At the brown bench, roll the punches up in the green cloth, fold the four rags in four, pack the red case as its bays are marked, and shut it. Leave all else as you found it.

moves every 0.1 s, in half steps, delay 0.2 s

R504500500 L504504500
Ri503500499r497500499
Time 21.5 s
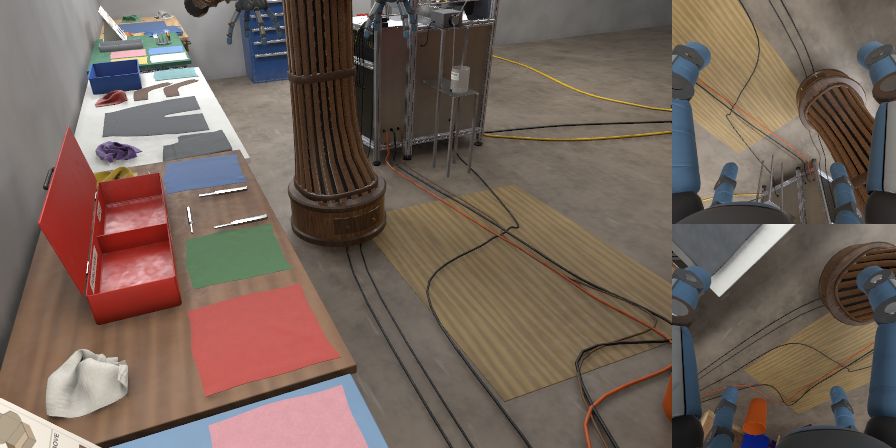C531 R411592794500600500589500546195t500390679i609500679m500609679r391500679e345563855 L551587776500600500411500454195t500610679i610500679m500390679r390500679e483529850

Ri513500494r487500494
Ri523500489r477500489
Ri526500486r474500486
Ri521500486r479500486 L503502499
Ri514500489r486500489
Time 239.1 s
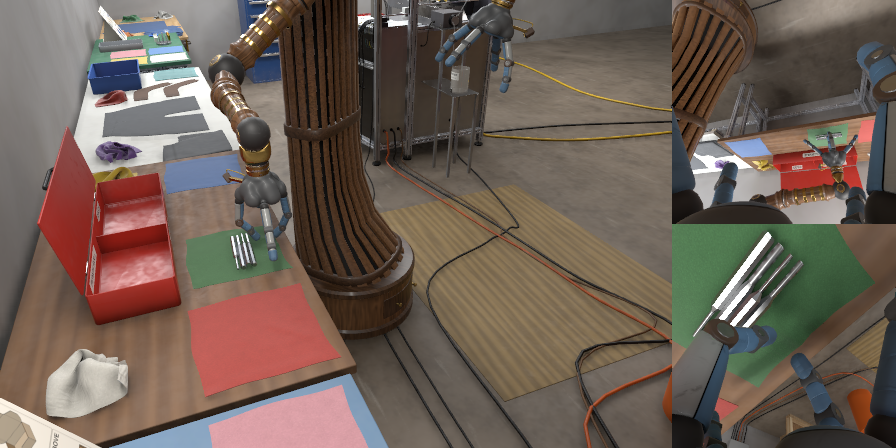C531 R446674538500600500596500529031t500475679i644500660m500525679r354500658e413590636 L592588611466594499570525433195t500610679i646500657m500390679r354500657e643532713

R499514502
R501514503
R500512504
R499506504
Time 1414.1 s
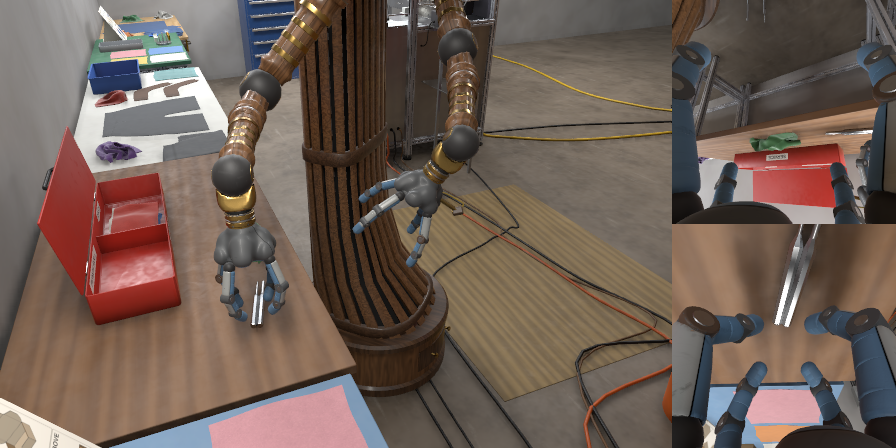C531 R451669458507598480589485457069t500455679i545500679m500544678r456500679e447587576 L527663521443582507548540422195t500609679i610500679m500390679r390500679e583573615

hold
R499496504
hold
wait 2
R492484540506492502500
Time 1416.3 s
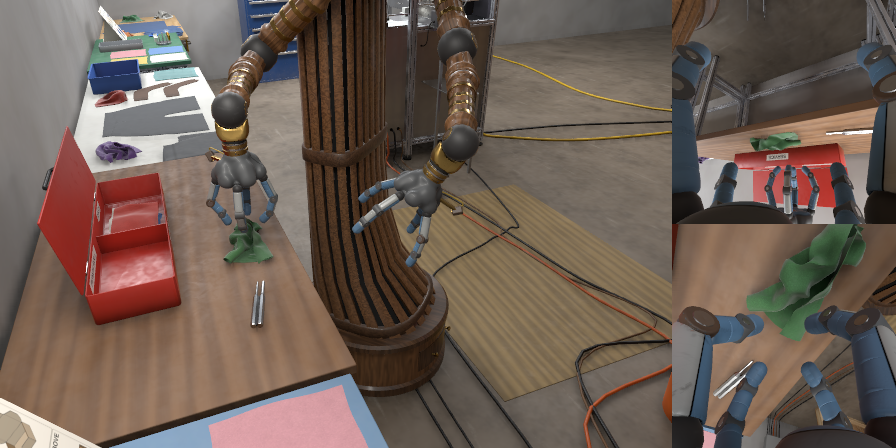C531 R436656530500600499600500510069t500455679i545500679m500544679r456500679e440575632 L526663521443582507548540422195t500609679i610500679m500390679r390500679e582573615

R496498522503496499500e500496506
Re495502490
hold
hold
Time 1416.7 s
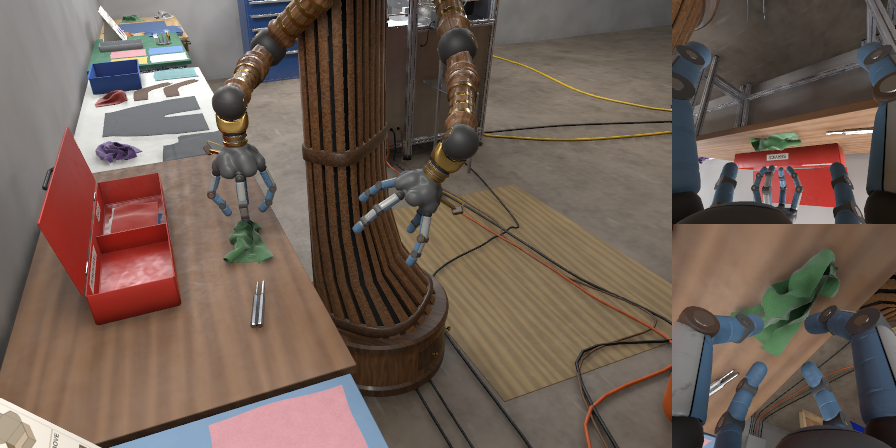C531 R434656540500600499598500518069t500455679i545500679m500544679r456500679e446574644 L527663522443582507549540422195t500609679i610500679m500390679r390500679e582573615

hold
Rt500497501i505500502m500504501r494500502
Rt500481505i523500504m500519505r477500505
Rt500461505i557500502m500538505r443500503
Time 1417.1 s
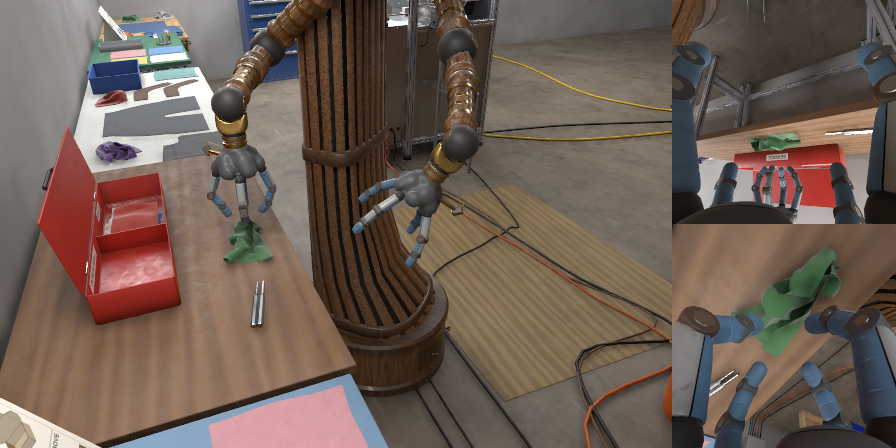C531 R434656540501600500598499518070t500455679i545500679m500544679r456500679e445574643 L527663521443582507549540422195t500609679i610500679m500390679r390500679e582573615

Rt500448500i579500488m500555500r421500488
Rt500456495i568500480m500544496r432500480
Ri538500482m500528495
Ri517500489r482500488
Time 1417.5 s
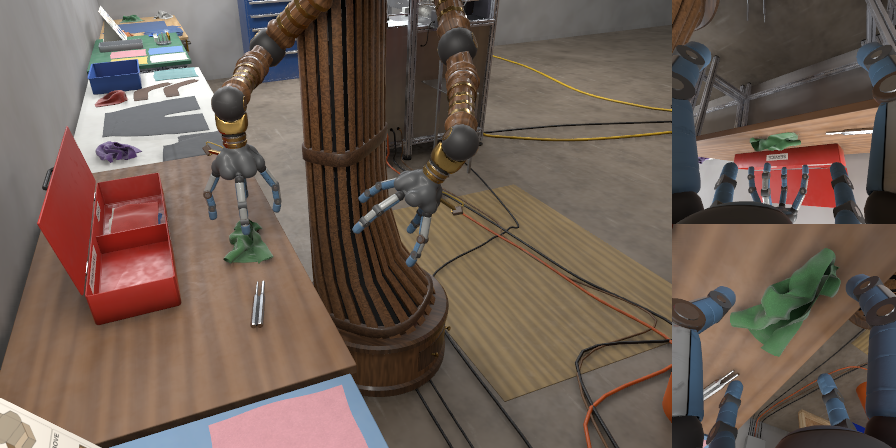C531 R434656540501600500598499518164t500407683i613500678m500591684r387500679e445574643 L527663521443582507549540422195t500609679i610500679m500390679r390500679e582573615

Rt500496499i513500490m500505498r490500492
Rr492500493
Rr494500495
R501500503t500509500m500495500
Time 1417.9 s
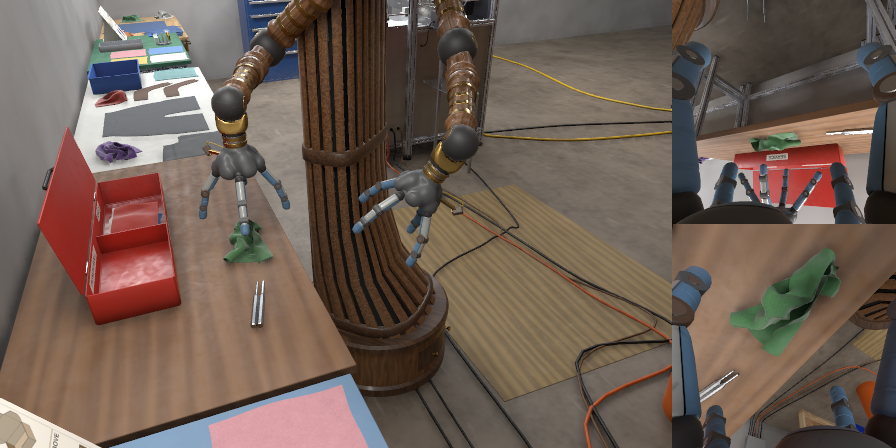C531 R434656540501600500598499518195t500390679i643500661m500609679r359500662e445574643 L527663521443582507549540422195t500609679i610500679m500390679r390500679e582573615

R502504505t500513500m500489500
R502506505t500511500m500488500
R502506505t500508500m500489500
R504504508t500506500m500489500
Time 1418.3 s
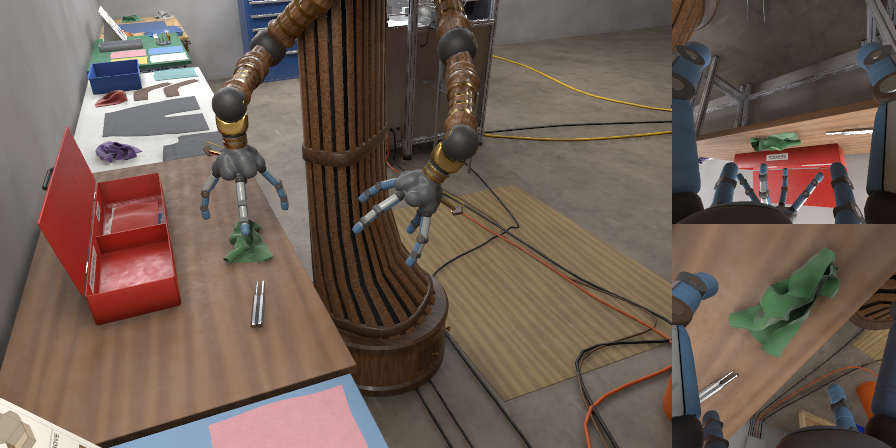C531 R434657540501600500598499518181t500400679i646500658m500601679r354500658e446574643 L527663521443582507549540422195t500609679i610500679m500390679r390500679e582573615

R504506508499502502500t500505500m500489500
R502506505t500505500m500489500
R502504505500500500500t500507500m500489500
R502504507t500508500m500488500
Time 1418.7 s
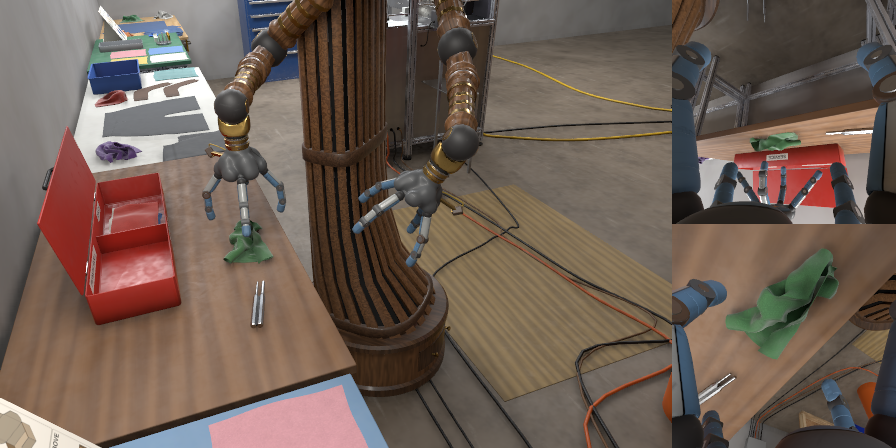C531 R435658541500600500599500517159t500408679i646500658m500587679r354500658e446574644 L527663521443582507549540422195t500609679i610500679m500390679r390500679e582573615

R502506507t500508500m500488500
R502506507t500508500m500488500
R502506507t500508500m500488500
R504506508500502500500t500508500m500488500
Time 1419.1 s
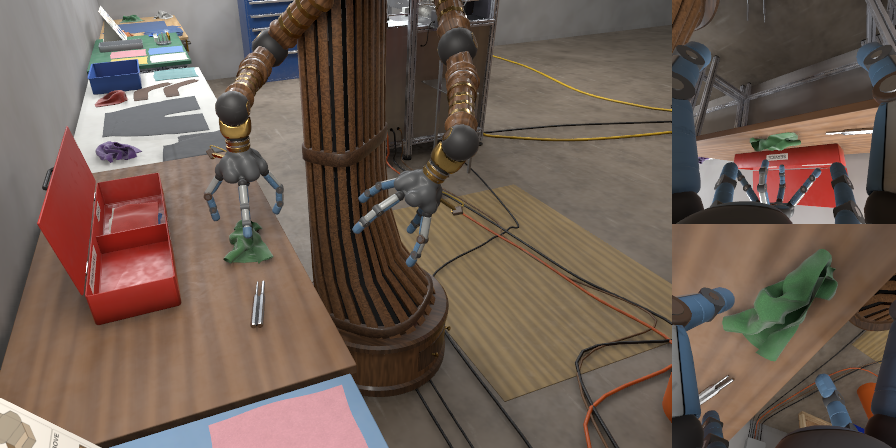C531 R435660542500600500598500517135t500418679i646500658m500573679r354500658e447575645 L527663521443582507549540422195t500609679i610500679m500390679r390500679e582573615

R504504506t500508500m500488500
R502504505t500508500m500488500
R502506505t500511500m500488500
R502506507t500512500m500487500
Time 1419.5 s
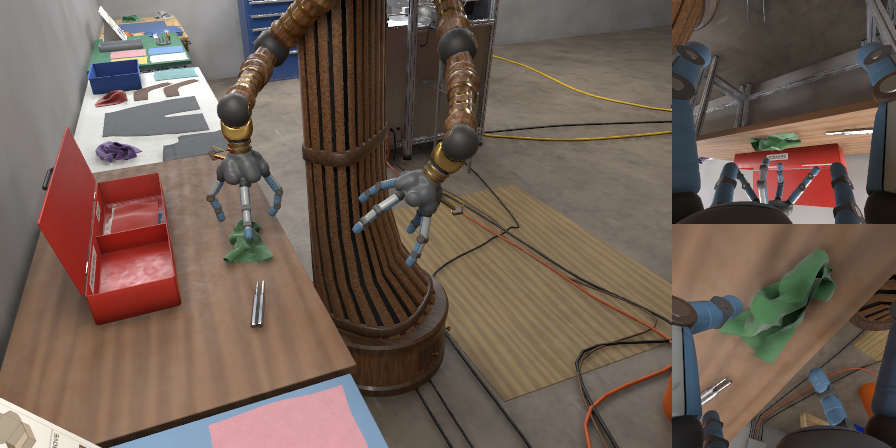C531 R436661543500600500599500516111t500428679i646500658m500559679r354500658e448575646 L527663521443582507549540422195t500609679i610500679m500390679r390500679e582573615

R504504508t500512500m500487500
R504504508t500513500m500487500
R502506505t500513500m500487500
R502506505t500513500m500487500
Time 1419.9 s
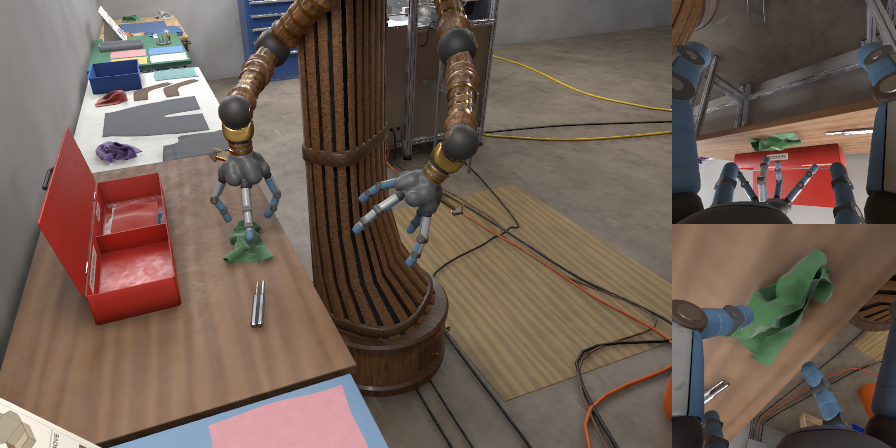C531 R436662544500600500599500517081t500443679i646500658m500543679r354500658e448575646 L527663521443582507549540422195t500609679i610500679m500390679r390500679e582573615

R502506507t500513499m500487499
R502506507t500513499m500488499
R502504507499502502500t500513500m500494500
R502502505t500512500m500495500
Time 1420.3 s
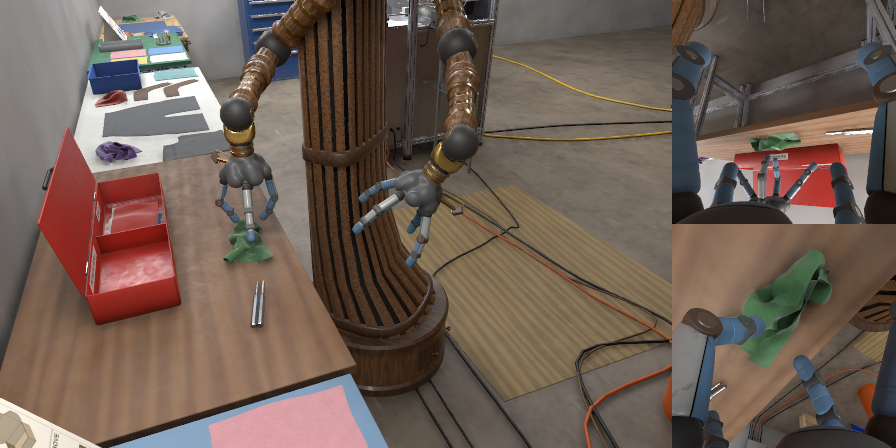C531 R436664545500600500599500516048t500460679i646500658m500528679r354500658e449575647 L527663521443582507549540422195t500609679i610500679m500390679r390500679e582573615

R503500503500500500500t500512500
Rt500503498m500493497
Rt500501500m500499500
R499500502t500502499m500498499
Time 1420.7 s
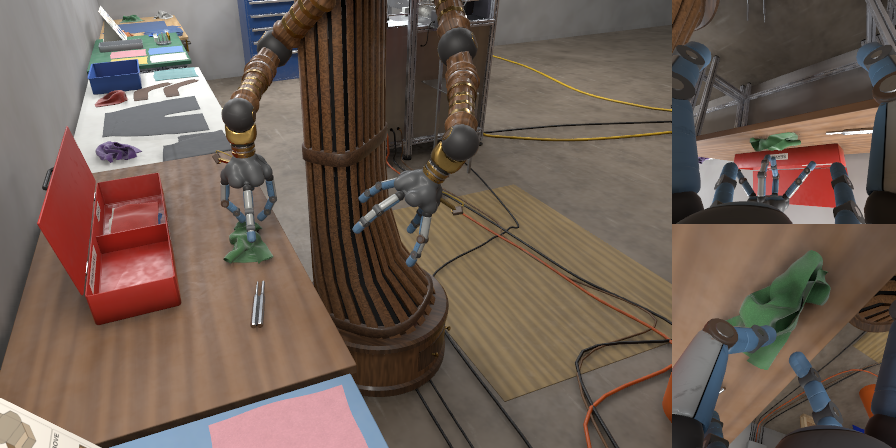C531 R437665545500600500599500516027t500476679i646500658m500522679r354500658e450576648 L527663521443582507549540422195t500609679i610500679m500390679r390500679e582573615

Rt500508497i498500502m500492496r503500502
Rt500501501i500500499m500502501r500500499
Rt500499500m500501500r499500499
Rt500502499i499500501m500496498r503500502
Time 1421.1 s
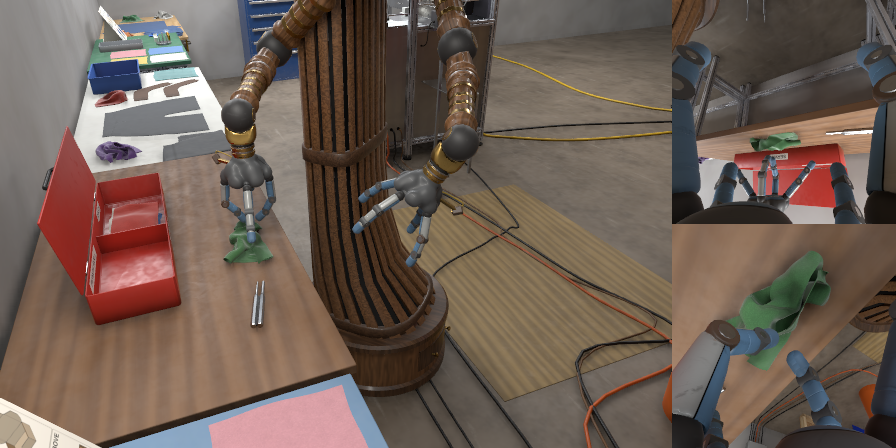C531 R437665545500600500599500516017t500480676i645500659m500516676r356500659e450576647 L527663521443582507549540422195t500609679i610500679m500390679r390500679e582573615

Rt500500501i503500497m500503501r499500499
Ri505500496r499500499
R502500501
Ri504500496
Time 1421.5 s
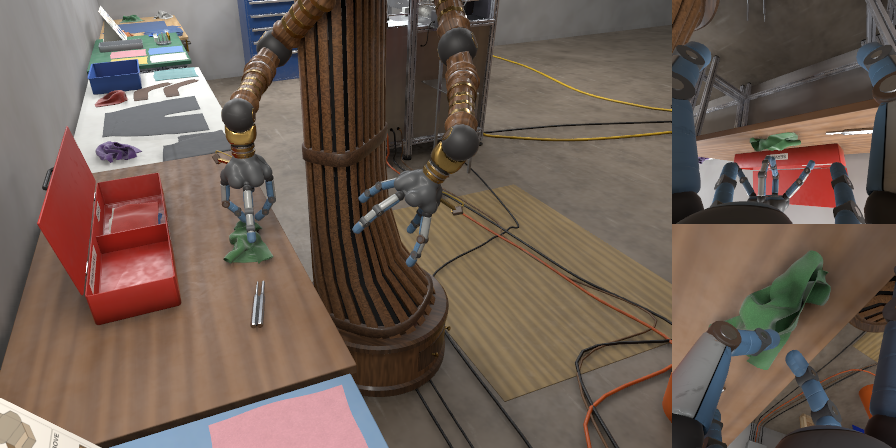C531 R437665545500600500599500516019t500479678i642500661m500518677r356500659e450576647 L527663521443582507549540422195t500609679i610500679m500390679r390500679e582573615

Ri502500498
Ri501500499
hold
hold
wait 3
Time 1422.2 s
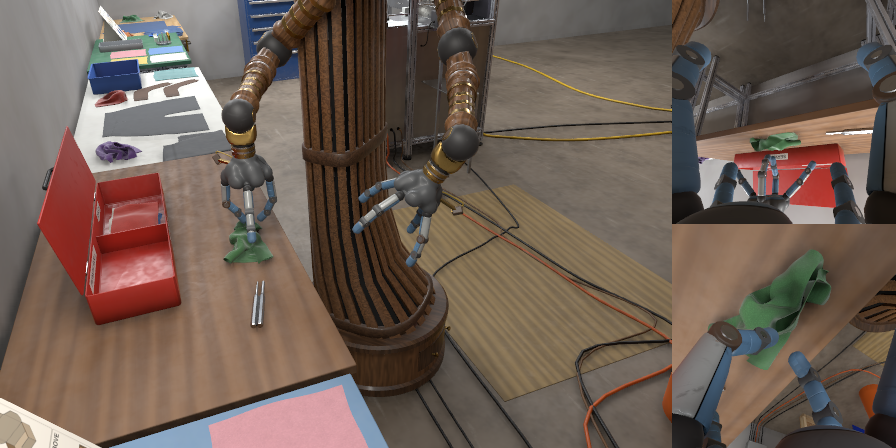C531 R437665545500600500599500516024t500478679i646500657m500521678r354500657e450576647 L527663521443582507549540422195t500609679i610500679m500390679r390500679e582573615

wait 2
R501510503
R501522503
R501528503
R499528502
R499526502
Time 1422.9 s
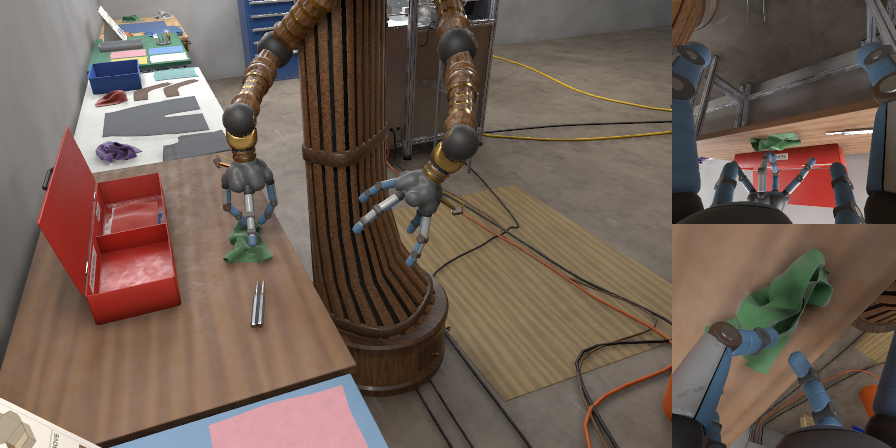C531 R437668545500600500599500516024t500478679i646500657m500521678r354500657e450576647 L527663521443582507549540422195t500609679i610500679m500390679r390500679e582573615

R499526502
R501528503
R501524503
R501514503
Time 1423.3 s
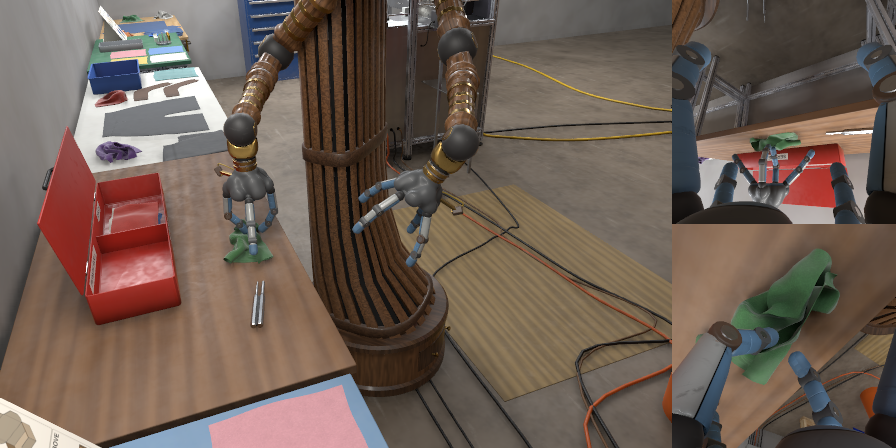C531 R437675545500600500599500516024t500478679i646500657m500521678r354500657e451578646 L527663521443582507549540422195t500609679i610500679m500390679r390500679e582573615

hold
hold
R499498502t500502500m500499501
Rt500503498i499500501m500497498r501500501e504508495
Rt500502500m500499500r499500500
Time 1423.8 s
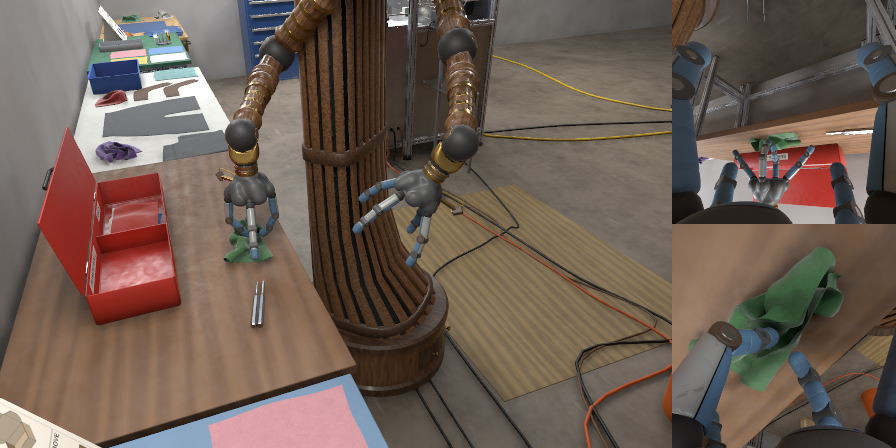C531 R437677545500600500599500516024t500478679i646500657m500521678r354500657e452579645 L527663521443582507549540422195t500609679i610500679m500390679r390500679e582573615

Rt500503499i498500501m500495498r501500501
Rt500506497i494500505m500491496r506500505
Rt500500501i501500499m500501501r500501500
Rt500499501m500502502r498500498
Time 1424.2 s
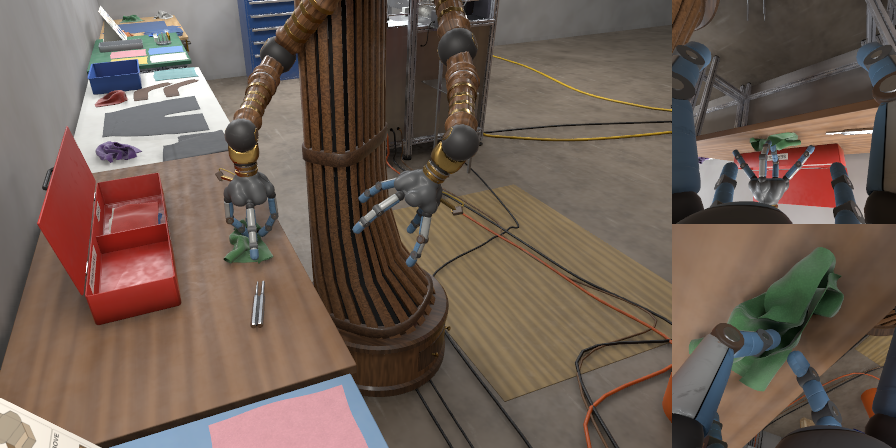C531 R437677545500600500599500516017t500481678i644500659m500518677r355500658e452580645 L527663521443582507549540422195t500609679i610500679m500390679r390500679e582573615

Rt500499501i502500498m500501501r498500498
Rt500501500i502500499m500500501r499500499
Rt500501499m500498499
Rt500506497i496500504m500491495r504500503
Rt500499500i499500500m499500500r499500500
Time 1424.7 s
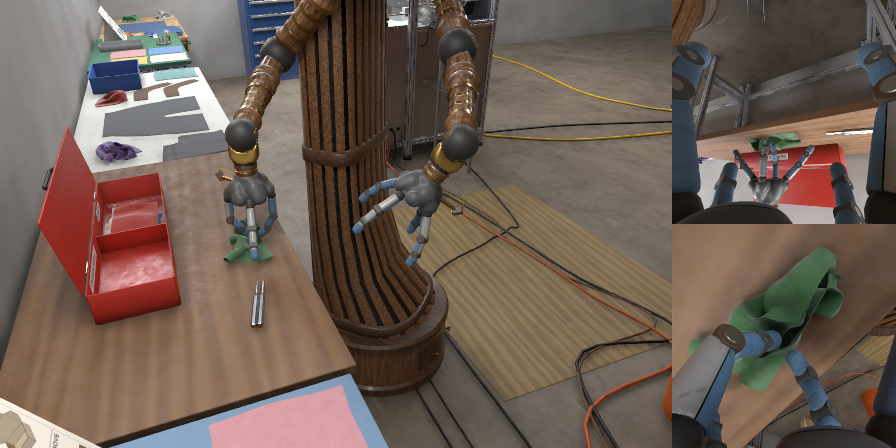C531 R437677545500600500599500516015t500482678i645500658m500517678r355500658e452580645 L527663521443582507549540422195t500609679i610500679m500390679r390500679e582573615

Rt500504498i498500502m500494497r502500502
Rt500508496i496500503m500489494r506500505
Rt500512494i494500505m500484490
Ri491500507r508500506
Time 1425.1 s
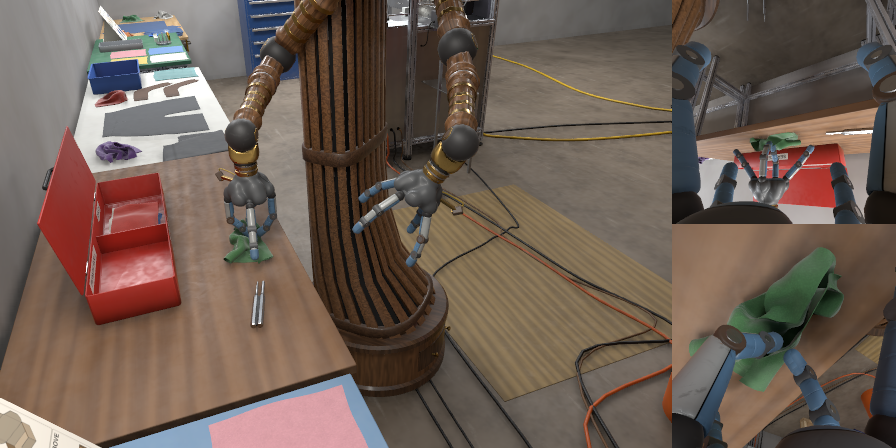C531 R437677545500600500599500516009t500485677i642500661m500513676r355500658e452580645 L527663521443582507549540422195t500609679i610500679m500390679r390500679e582573615

Rt500495503i505500495m500505503r494500496
Rt500499501i505500496m500498500r498500499
Rt500505497i499500500m500492495r506500504
R501500503t500509495i492500506m500487492r508500506
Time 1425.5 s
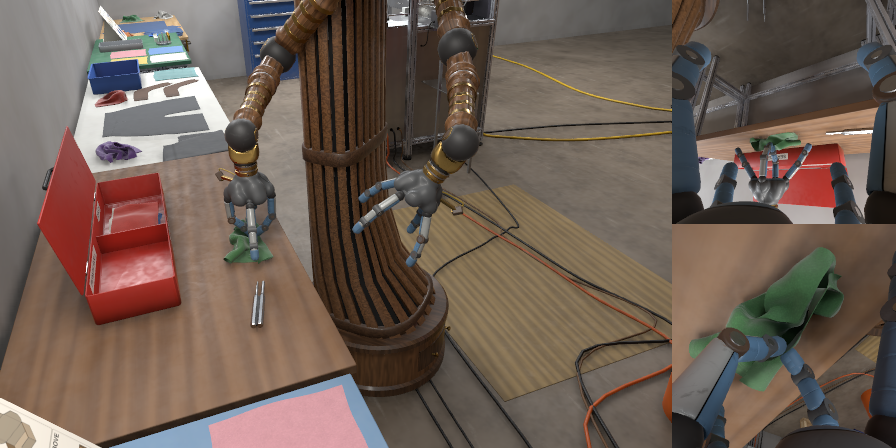C531 R437677545500600500599500516000t500489675i636500666m500508674r362500664e452580645 L527663521443582507549540422195t500609679i610500679m500390679r390500679e582573615

Rt500509495m500488492r508500506
Ri492500505r508500505
Ri492500505r508500505
Ri492500505r508500505
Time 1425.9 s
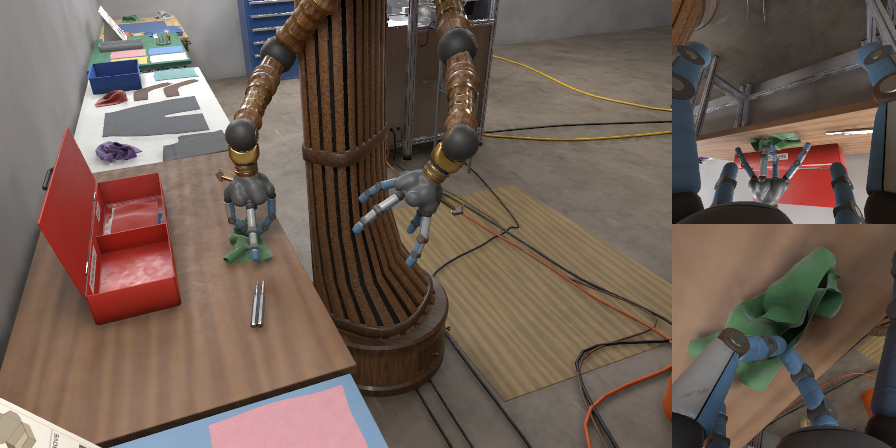C531 R437678545500600500599500516000t500490675i635500667m500507674r366500667e452580645 L527663521443582507549540422195t500609679i610500679m500390679r390500679e582573615

Ri492500505r509500505
Ri491500505
hold
Ri495500502r504500502
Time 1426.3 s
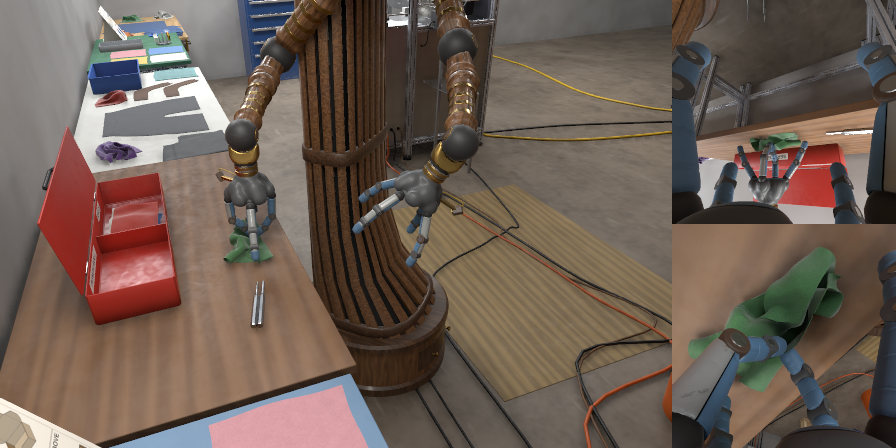C531 R437678545500600500599500516000t500491675i625500673m500507674r376500673e452580645 L527663521443582507549540422195t500609679i610500679m500390679r390500679e582573615

Ri497500501r504500501
R499496502i497500501r503500501
R494474498500498500500r502500501
R489452496500494500500
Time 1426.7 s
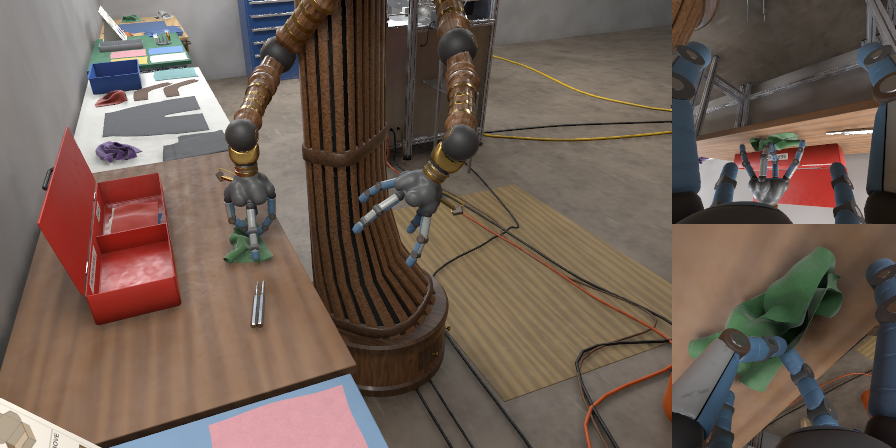C531 R437678545500600500599500516000t500491675i617500676m500507674r384500677e452580645 L527663521443582507549540422195t500609679i610500679m500390679r390500679e582573615

R487442495500494500500
R489442496500494500500e484486496
R489440496500494500500e506506496
R488440493500494500500e509512493
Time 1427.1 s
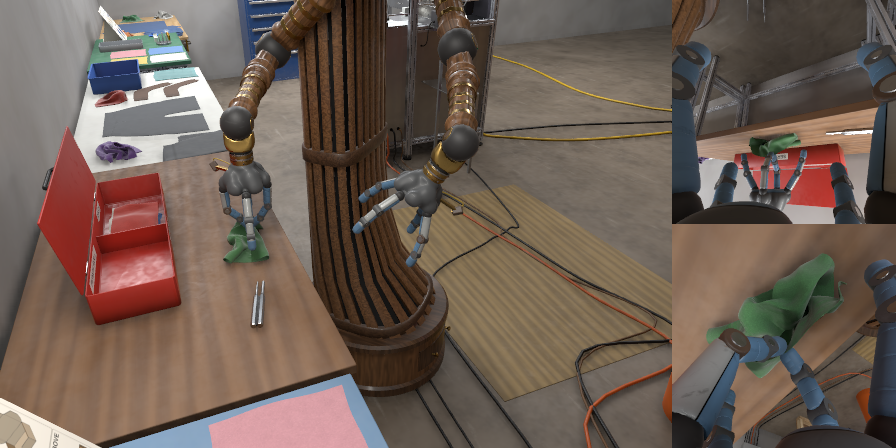C531 R435668544499600500598501519000t500491675i616500677m500507674r384500677e449576646 L527663521443582507549540422195t500609679i610500679m500390679r390500679e582573615

R482442491500494500500e490500488
R476442489500494500500e474486484
R473442488501496498500
R473440488501496498500
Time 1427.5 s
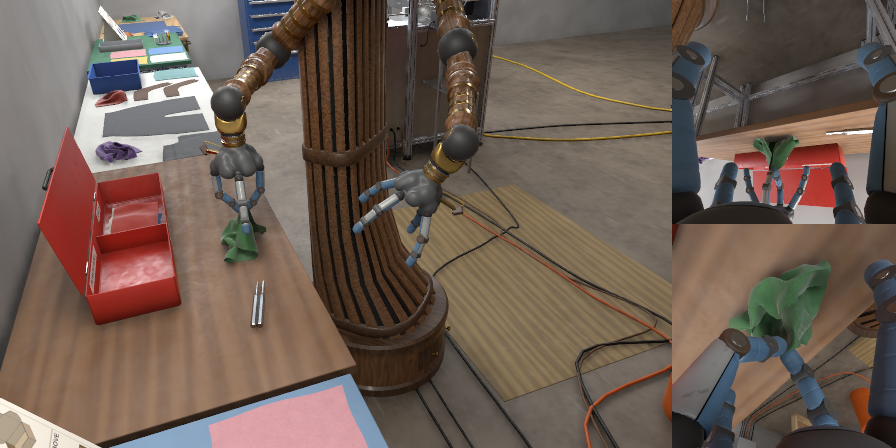C531 R431655542499600500597501524000t500491675i616500677m500507674r385500677e449576645 L527663521443582507549540422195t500609679i610500679m500390679r390500679e582573615

R474440488500494500500
R474440488500494500500
R474440490500494500500
R474440488500494500500e475482480
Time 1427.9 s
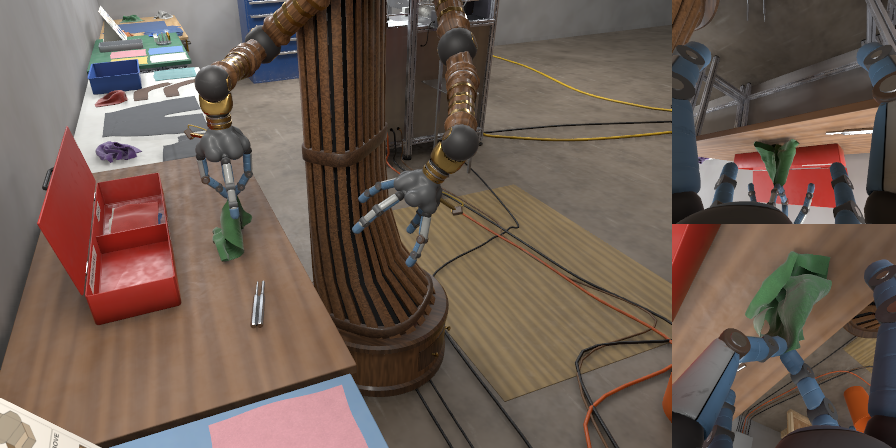C531 R425642539500600500596500528000t500491675i616500677m500507674r385500677e442571643 L526663521443582507549540422195t500609679i610500679m500390679r390500679e582573615

R473440488500496500500e491506473
R473442488500496500500e493510472
R474442488500494500500e481492476
R476444489
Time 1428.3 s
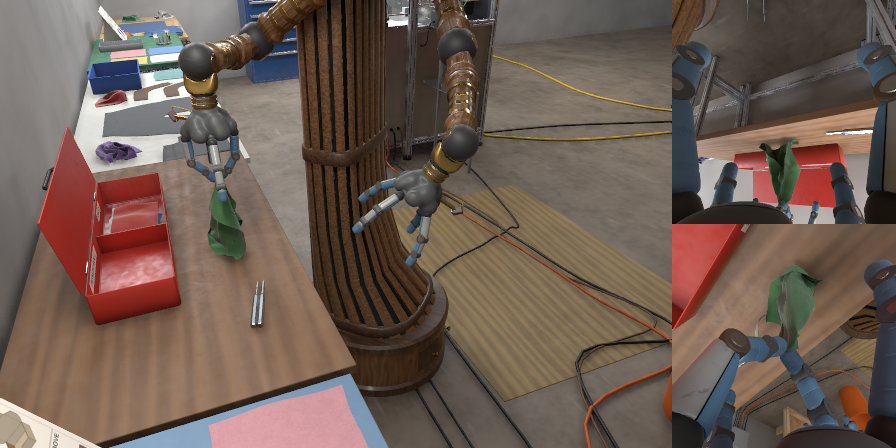C531 R420630536500600500595500531000t500491675i616500677m500507674r385500677e438568639 L527663521443582507549540422195t500609679i610500679m500390679r390500679e582573615

R485466494500498500500
hold
R501498503
R501498503
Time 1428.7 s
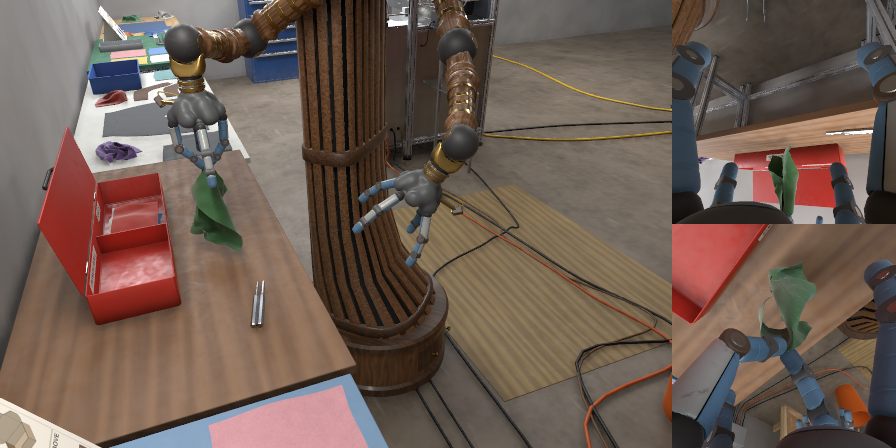C531 R415620534500600500594500534000t500491675i616500677m500507674r385500677e434565635 L526663521443582507549540422195t500609679i610500679m500390679r390500679e582573615

hold
hold
hold
hold
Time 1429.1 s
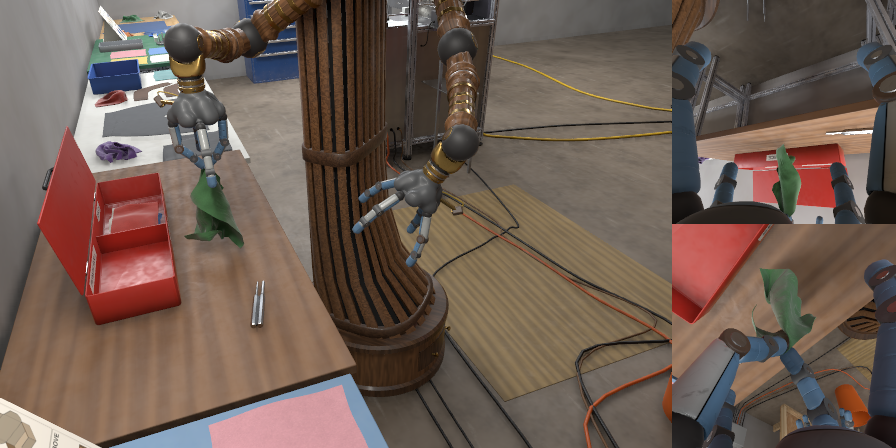C531 R415620534500600500594500534000t500491675i616500677m500507674r385500677e434565635 L527663521443582507549540422195t500609679i610500679m500390679r390500679e582573615

hold
hold
hold
hold
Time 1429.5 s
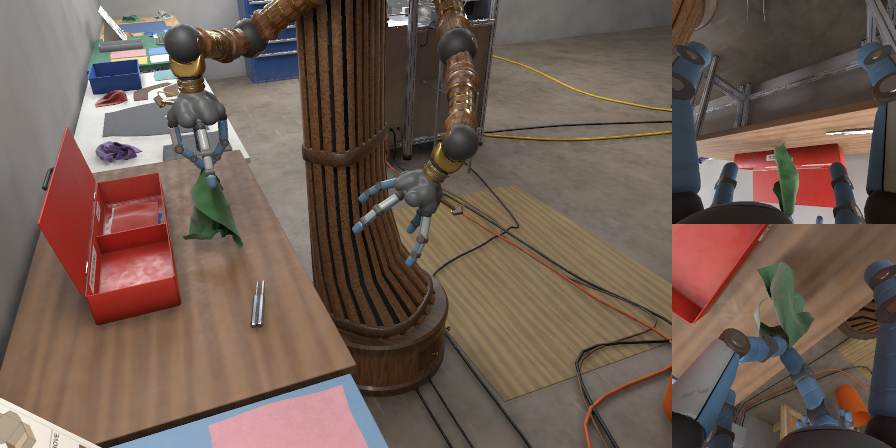C531 R415620534500600500594500534000t500491675i616500677m500507674r385500677e434565635 L526663521443582507549540422195t500609679i610500679m500390679r390500679e582573615

hold
hold
hold
hold
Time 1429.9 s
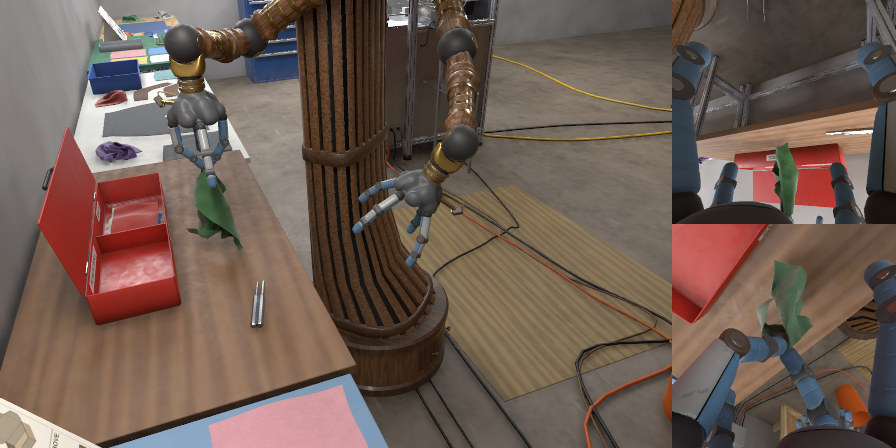C531 R415620534500600500594500534000t500491675i616500677m500507674r385500677e434565635 L527663521443582507549540422195t500609679i610500679m500390679r390500679e582573615

hold
hold
hold
hold
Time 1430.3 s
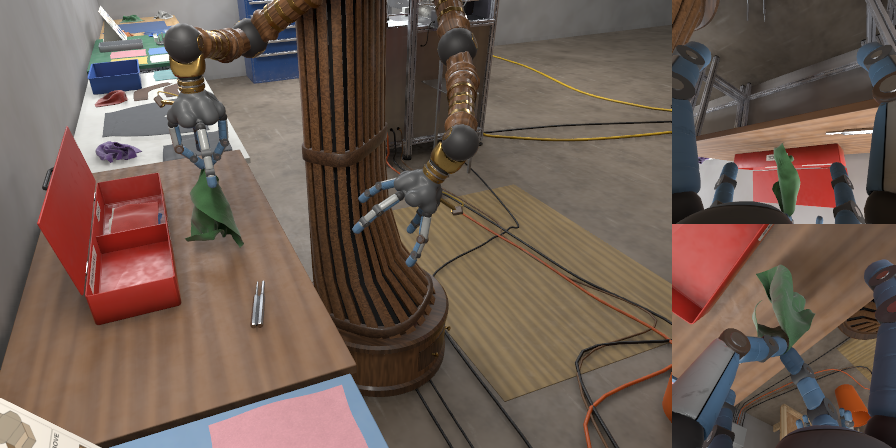C531 R415620534500600500594500534000t500491675i616500677m500507674r385500677e434565635 L527663521443582507549540422195t500609679i610500679m500390679r390500679e582573615

hold
hold
hold
hold
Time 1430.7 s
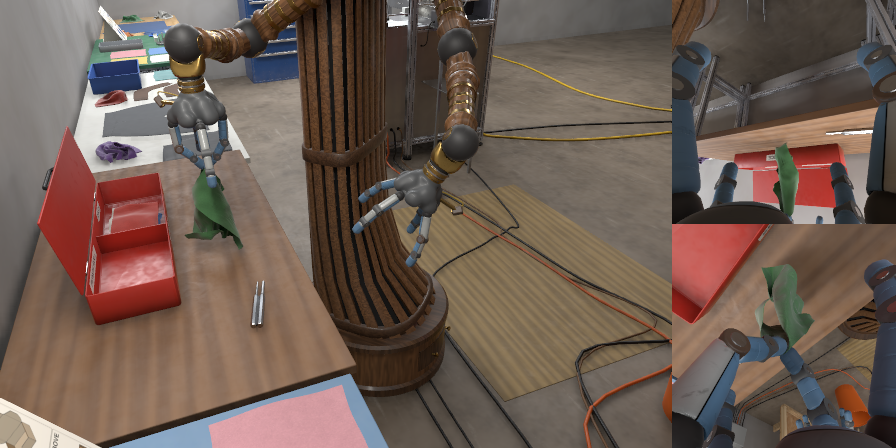C531 R415620534500600500594500534000t500491675i616500677m500507674r385500677e434565635 L527663521443582507549540422195t500609679i610500679m500390679r390500679e582573615

hold
hold
hold
hold
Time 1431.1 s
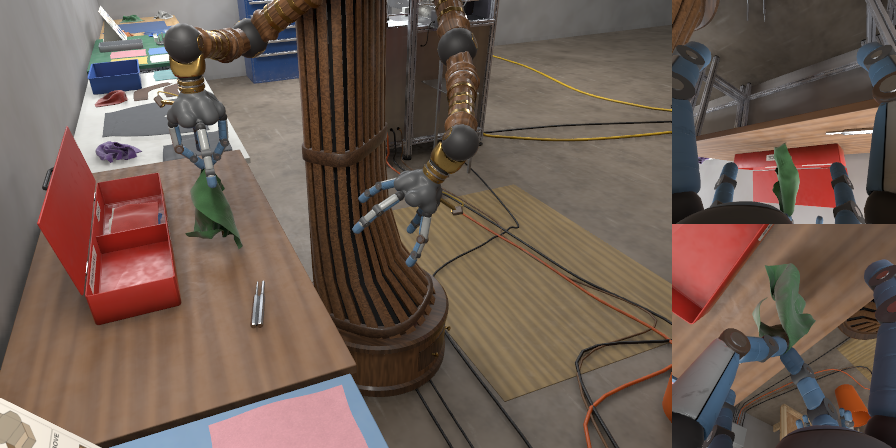C531 R415620534500600500594500534000t500491675i616500677m500507674r385500677e434565635 L527663521443582507549540422195t500609679i610500679m500390679r390500679e582573615

hold
hold
hold
hold
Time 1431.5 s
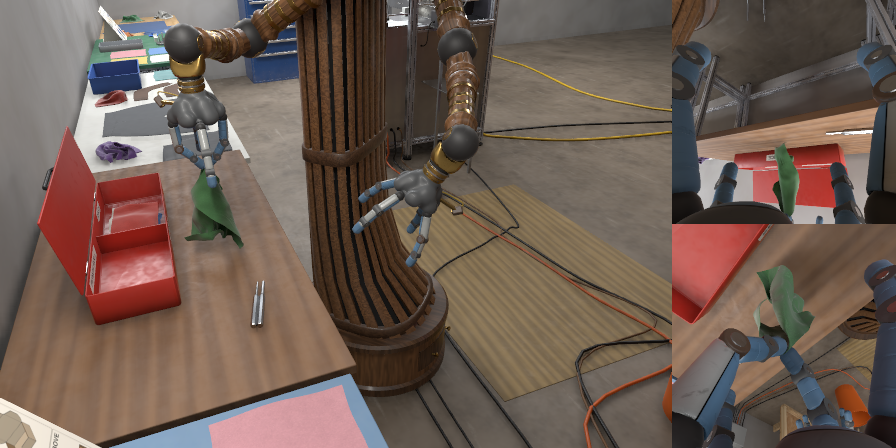C531 R415620534500600500594500534000t500491675i616500677m500507674r385500677e434565635 L527663521443582507549540422195t500609679i610500679m500390679r390500679e582573615

hold
hold
hold
hold
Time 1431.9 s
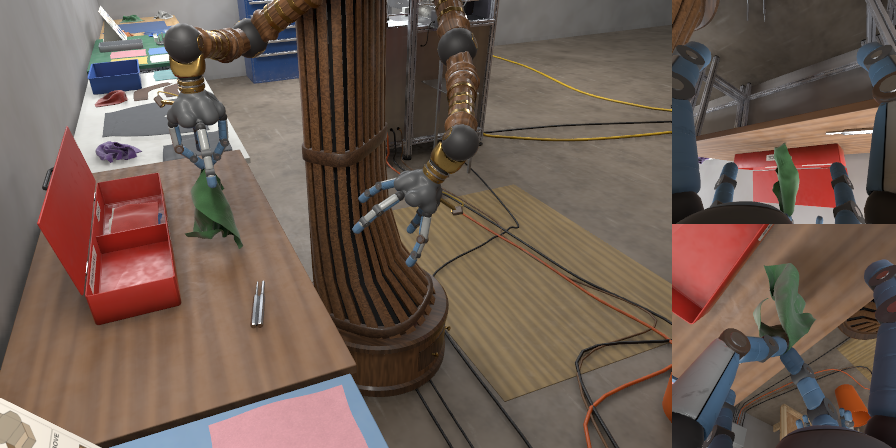C531 R415620534500600500594500534000t500491675i616500677m500507674r385500677e434565635 L527663521443582507549540422195t500609679i610500679m500390679r390500679e582573615

hold
hold
hold
hold
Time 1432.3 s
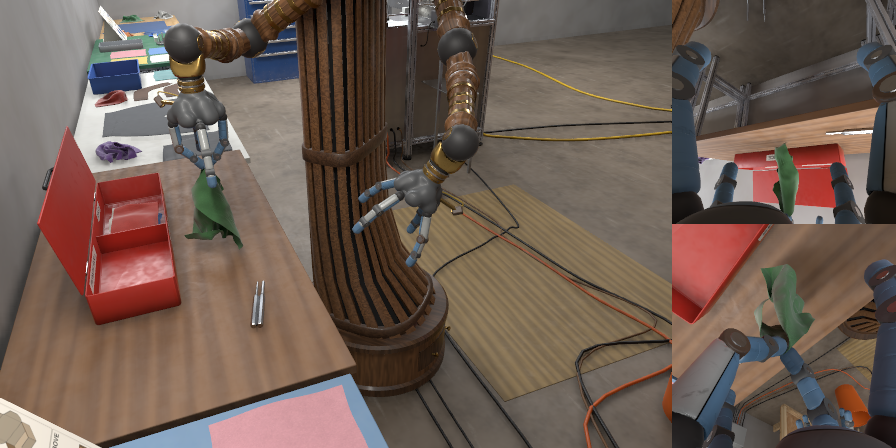C531 R415620534500600500594500534000t500491675i616500677m500507674r385500677e434565635 L527663521443582507549540422195t500609679i610500679m500390679r390500679e582573615

hold
hold
hold
hold
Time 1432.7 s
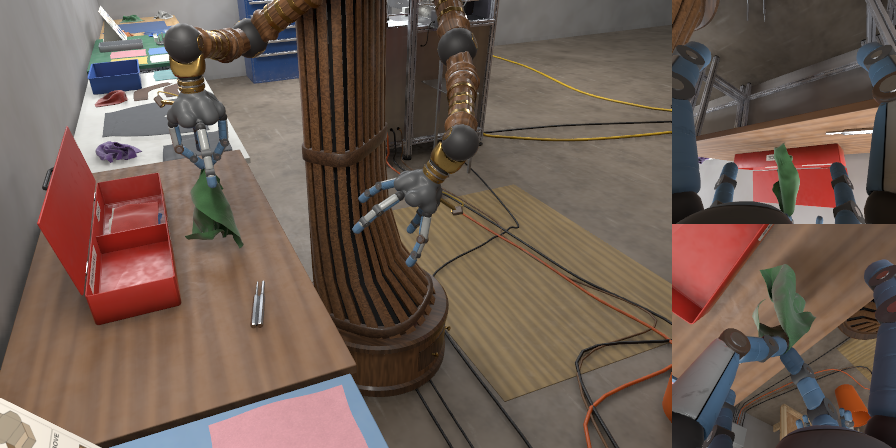C531 R415620534500600500594500534000t500491675i616500677m500507674r385500677e434565635 L527663521443582507549540422195t500609679i610500679m500390679r390500679e582573615

hold
hold
hold
hold
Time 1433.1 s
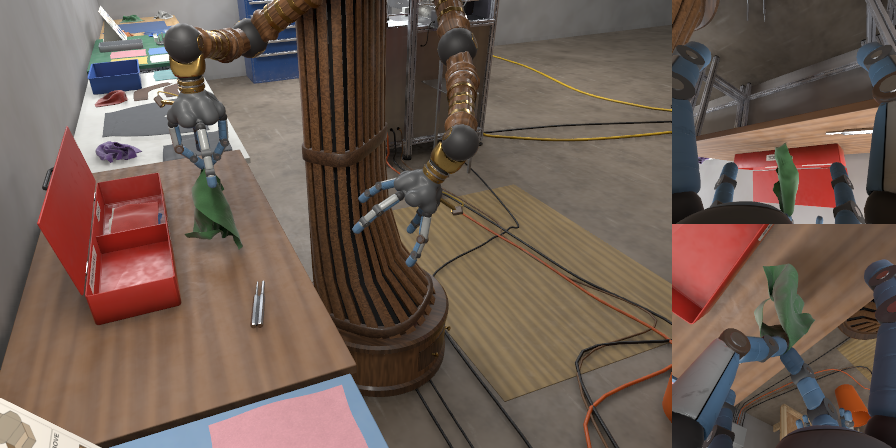C531 R415620534500600500594500534000t500491675i616500677m500507674r385500677e434565635 L527663521443582507549540422195t500609679i610500679m500390679r390500679e582573615

hold
Re502508494
Re510522491
Re518530487
